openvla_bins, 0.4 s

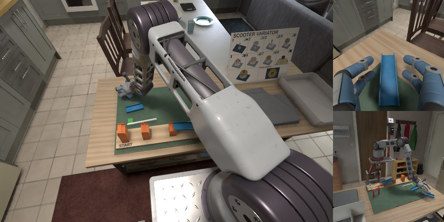R -270 -150 925, -62 -11 78, 65 -63 43, 62, tips 18 -39 147, 18 39 147, -18 39 146, -18 -39 147. Base. Head -8 55. Camera 736, 0 -57 -82

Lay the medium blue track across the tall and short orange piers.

124 133 141 128 128 128 77 128 135 128 128 122 128 128 123 128 128 134 128 128 128 128 128 128
